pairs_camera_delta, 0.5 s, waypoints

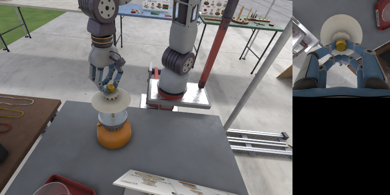R -138 -45 564, -8 75 66, -66 46 -60, 21, tips 18 -19 147, 18 19 146, -18 6 142, -18 -5 142. Base. Camera 623, 8 -75 -66

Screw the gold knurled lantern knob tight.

position x=+19 y=-2 z=+5 rotation rx=-5.2 ry=+50.3 rz=+44.2 grip=-15 thumb thumb_x=+0 thumb_y=+18 thumb_z=-7 index index_x=+0 index_y=-26 index_z=-11 middle middle_x=+0 middle_y=-10 middle_z=-5 ring ring_x=+0 ring_y=+10 ring_z=-6 | base forward=+0 left=+0 turn_left=+0.0
